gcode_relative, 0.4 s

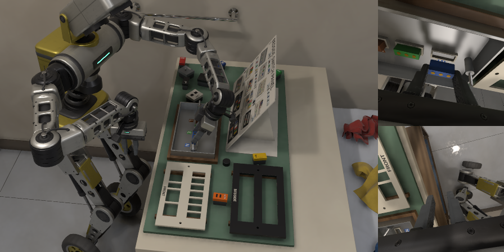R 320 -180 131, 0 0 -100, -94 -34 0, 24. L 454 47 71, -43 -15 -89, 35 -94 0, 45. Base. Camera 1015 -1145 1311, -33 66 -67, 89 45 1

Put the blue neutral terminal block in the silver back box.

T2 G91 G1 X0.5 Y-1.2 Z-13.2 A0.0 B0.0 C0.0 S34.5
